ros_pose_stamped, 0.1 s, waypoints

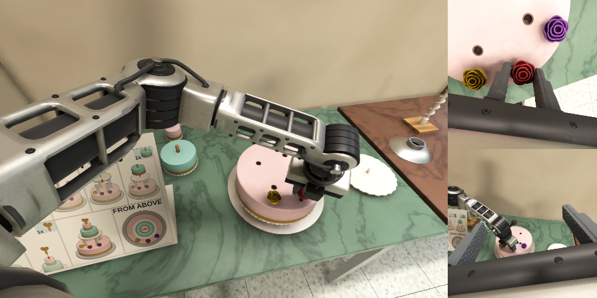R 258 -308 556, 76 63 -16, 65 -73 22, 110. L 439 -77 137, 24 -2 -97, -7 -100 1, 33. Base. Head 18 46. Camera 116 25 574, 66 21 -72, 31 -95 0
right_pose: {position: {x: 0.2585, y: -0.3080, z: 0.5563}, orientation: {x: -0.683, y: -0.337, z: -0.630, w: 0.150}}
right_gripper: {position: 0.1100}
left_pose: {position: {x: 0.4390, y: -0.0766, z: 0.1368}, orientation: {x: 0.992, y: -0.034, z: 0.123, w: 0.007}}
left_gripper: {position: 0.0325}
base: {forward: 0.0000, left: 0.0000, turn_left: 0.000}
head: {pan: 0.315, tilt: 0.806}

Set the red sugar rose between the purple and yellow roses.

right_pose: {position: {x: 0.2590, y: -0.3071, z: 0.5574}, orientation: {x: -0.683, y: -0.337, z: -0.630, w: 0.150}}
left_pose: {position: {x: 0.4390, y: -0.0766, z: 0.1228}, orientation: {x: 0.992, y: -0.027, z: 0.122, w: 0.005}}
left_gripper: {position: 0.0255}
base: {forward: -0.0010, left: 0.0000, turn_left: 0.000}
head: {pan: 0.299, tilt: 0.795}
